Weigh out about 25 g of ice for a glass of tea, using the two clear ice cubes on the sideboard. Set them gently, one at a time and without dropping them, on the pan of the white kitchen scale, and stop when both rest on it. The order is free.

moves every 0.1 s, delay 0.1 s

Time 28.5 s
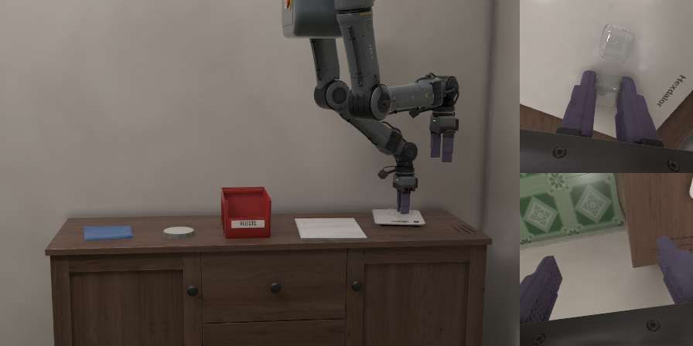C509 R639578794500600500490500600094e574530731 L627638875500600500482500598023e559532844

hold
hold
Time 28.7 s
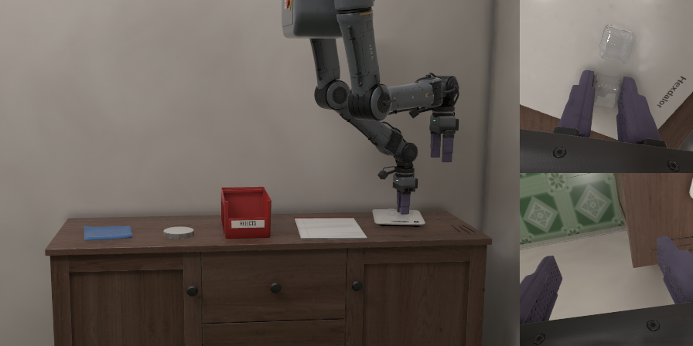C509 R639578794500600500490500600094e574530731 L627638875500600500481500598033e560532844

hold
hold
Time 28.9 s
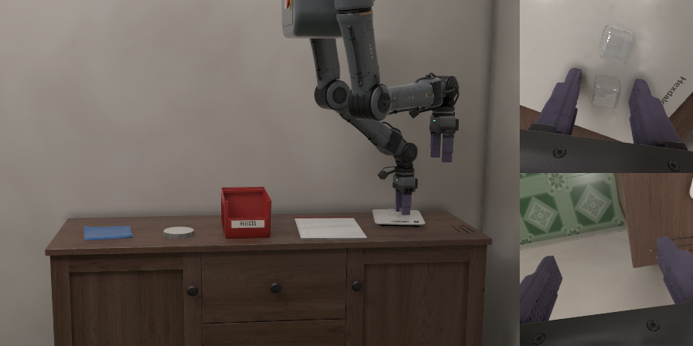C509 R639578794500600500490500600094e574530731 L627638875500600500481500598048e560532844

hold
L500488500
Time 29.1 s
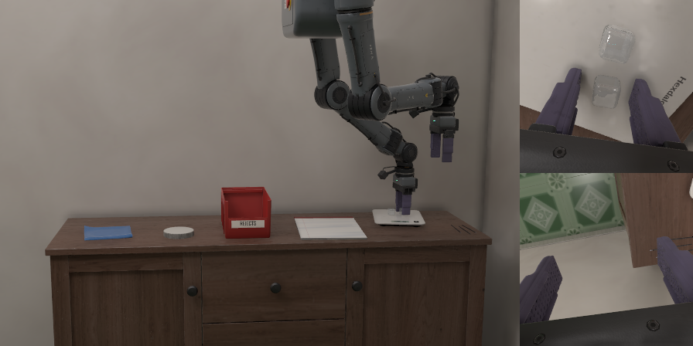C509 R639578794500600500490500600094e574530731 L627638875500600500481500598048e560532844

L499475500
L495464499
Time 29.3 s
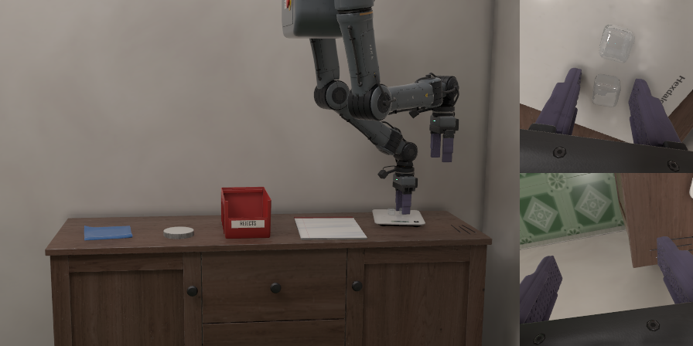C509 R639578794500600500490500600094e574530731 L627636875500600500481500598048e558532843

L491457498
L482456496500501500500
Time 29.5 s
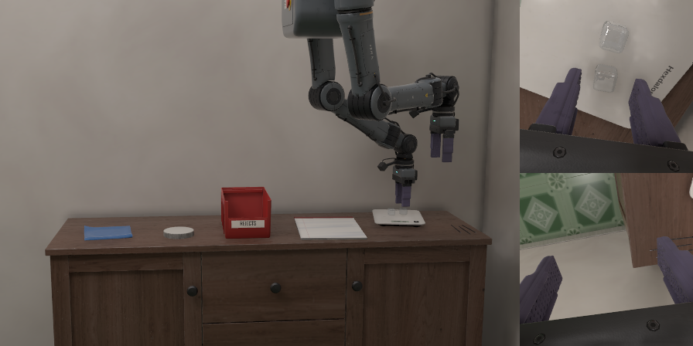C509 R639578794500600500490500600094e574530731 L626628875500600500481500598048e553533841

L473460495
L470469495
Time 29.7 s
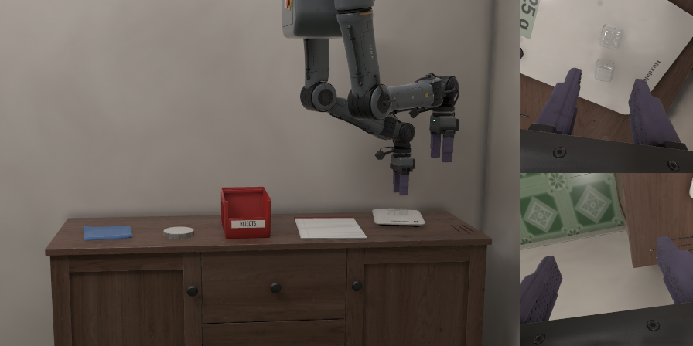C509 R639578794500600500490500600094e574530731 L623618875500600500482500598048e545533838

L474478496
L485489498
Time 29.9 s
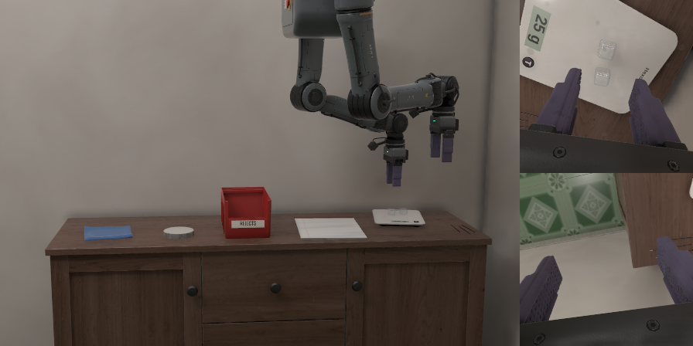C509 R639578794500600500490500600094e574530731 L616611873500600500482500598048e538532834

L495497499
hold
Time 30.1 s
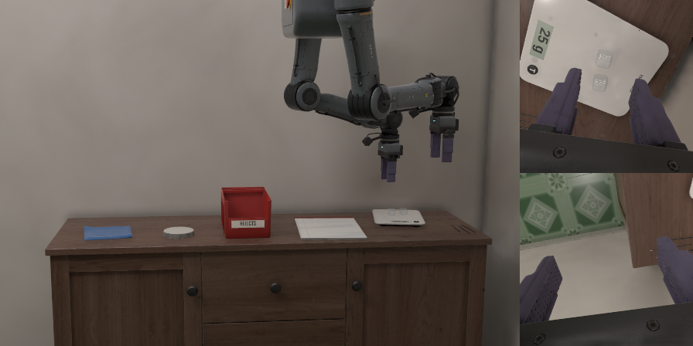C509 R639578794500600500490500600094e574530731 L612608873500600500482500598048e534532832

hold
hold
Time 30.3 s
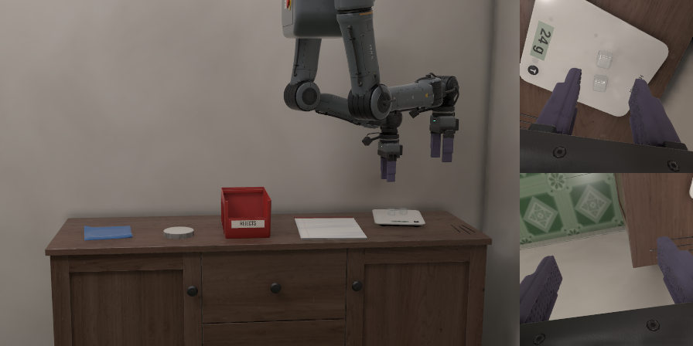C509 R639578794500600500490500600094e574530731 L612608873500600500482500598048e534532832

hold
hold
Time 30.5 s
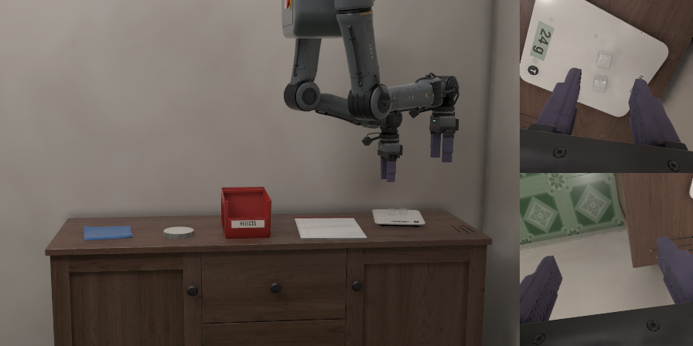C509 R639578794500600500490500600094e574530731 L612608873500600500482500598048e534532832

hold
hold
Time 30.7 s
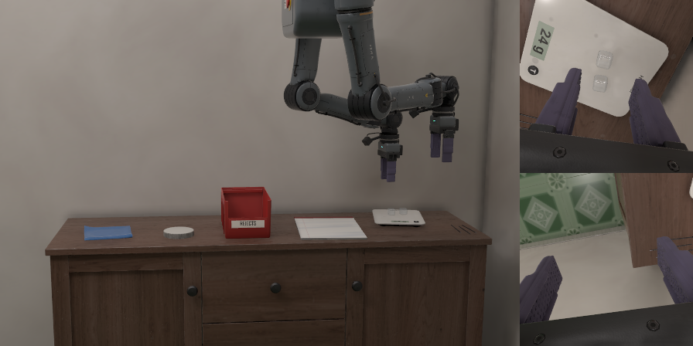C509 R639578794500600500490500600094e574530731 L612608873500600500482500598048e534532832

hold
hold
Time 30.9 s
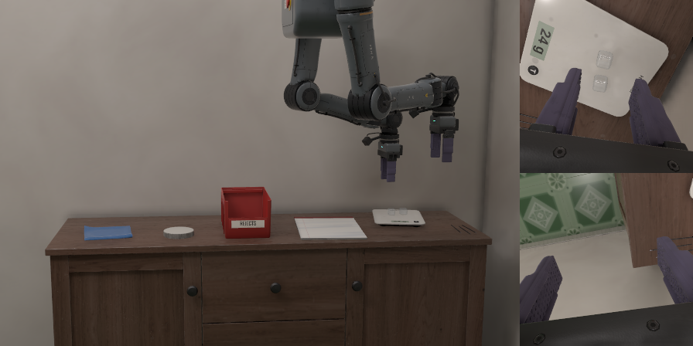C509 R639578794500600500490500600094e574530731 L612608873500600500482500598048e534532832

done
